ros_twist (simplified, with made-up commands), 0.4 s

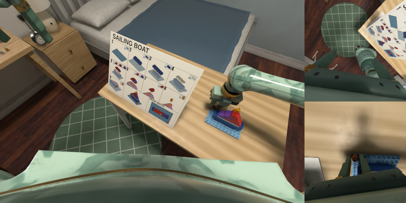R 410 -312 34, -1 0 -100, -25 -97 0, 27. L 415 329 379, 0 0 -100, 0 -100 0, 110. Base. Camera 139 -21 562, 47 4 -88, 5 -100 -2

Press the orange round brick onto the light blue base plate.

right_twist: {linear: {x: 0.055, y: -0.093, z: 0.188}, angular: {x: 0.00, y: -0.01, z: 0.00}}
right_gripper: {position: 0.060}
left_twist: {linear: {x: 0.000, y: 0.000, z: 0.000}, angular: {x: 0.00, y: 0.00, z: 0.00}}
left_gripper: {position: 0.110}
cmd_vel: {linear: {x: 0.000, y: 0.000}, angular: {z: 0.000}}
